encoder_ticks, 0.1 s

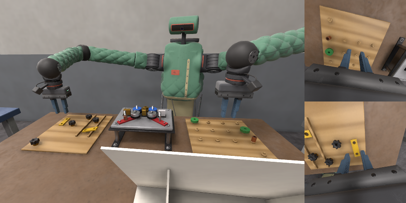R joints 116 66 -118 94 100 -86 11, 780 -545 65, 0 0 -100, 24 -97 0, 32. L joints 118 44 -113 104 -72 82 61, 768 205 124, 0 -1 -100, 11 -99 1, 26. Torso joints 533. Camera 1300 44 376, -90 -22 -38, -23 97 -1
3370,2798,711,3118,3185,1074,2176,32,3387,2550,760,3235,1227,2976,2746,26,533

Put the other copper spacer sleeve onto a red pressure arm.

3370,2798,711,3117,3186,1074,2175,32,3390,2608,740,3250,1207,2985,2718,26,532
